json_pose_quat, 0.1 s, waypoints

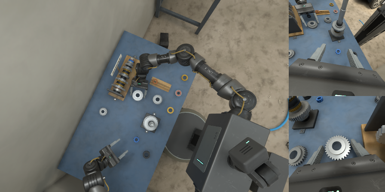R 568 -126 17, -16 75 -64, 98 21 0, 86. L 512 203 208, -38 -66 -64, -87 50 0, 69. Camera 467 -16 1231, 5 -10 -99, -91 -41 0
{"right": {"position": [0.568, -0.126, 0.017], "rotation": [0.330, -0.570, -0.704, -0.265], "gripper": 0.086}, "left": {"position": [0.512, 0.203, 0.208], "rotation": [0.366, 0.455, -0.784, 0.210], "gripper": 0.069}}

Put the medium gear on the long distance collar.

{"right": {"position": [0.568, -0.126, 0.018], "rotation": [0.328, -0.569, -0.707, -0.263], "gripper": 0.064}, "left": {"position": [0.512, 0.202, 0.208], "rotation": [0.366, 0.457, -0.783, 0.213]}}
